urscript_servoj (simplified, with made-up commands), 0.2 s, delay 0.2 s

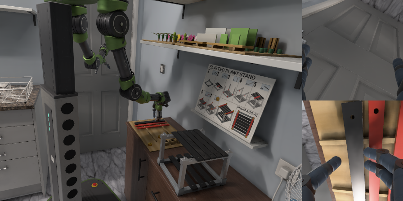R joints -4 15 65 51 -66 96, 580 -86 855, 6 17 -98, -32 -93 -18, 36, tips 0 -27 146, 12 26 147, -12 26 146. L joints 41 36 77 -30 -114 -46, 531 686 1111, 33 34 -88, -94 6 -33, 126, tips 0 75 145, 12 -74 147, -12 -74 147. Torso joints 771. Base. Camera -440 -1066 1471, 66 68 -32, 73 -67 8
right: servoj([-0.0643, 0.2592, 1.1341, 0.8930, -1.1556, 1.6819])
right: rq_move(183)
right: set_thumb([0.000, -0.027, 0.146])
right: set_index([0.012, 0.026, 0.147])
right: set_middle([-0.012, 0.026, 0.146])
left: servoj([0.7160, 0.6345, 1.3358, -0.5223, -1.9843, -0.8025])
left: rq_move(0)
left: set_thumb([0.000, 0.075, 0.145])
left: set_index([0.012, -0.074, 0.147])
left: set_middle([-0.012, -0.074, 0.147])
set_torso([0.771])
set_base([0.000, 0.000, 0.0000])

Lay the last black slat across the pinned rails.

right: servoj([-0.0197, 0.2529, 1.0722, 1.0468, -1.1420, 1.5477])
right: set_middle([-0.012, 0.025, 0.146])
left: servoj([0.7162, 0.6357, 1.3320, -0.5220, -1.9826, -0.8015])
set_base([0.000, 0.000, 0.0001])
